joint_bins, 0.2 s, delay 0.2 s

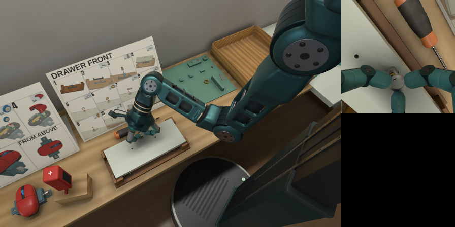R joints -9 2 108 39 -96 109, 392 122 79, 4 1 -100, -3 -100 -1, 19, tips 0 -18 136, 15 9 137, -16 9 136. Torso joints 720. Base. Camera 103 384 831, 28 -45 -85, -82 -57 3

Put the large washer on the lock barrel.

127 129 126 128 129 128 8 128 128 128 129 129 129 128 129 129 128 128 128 128
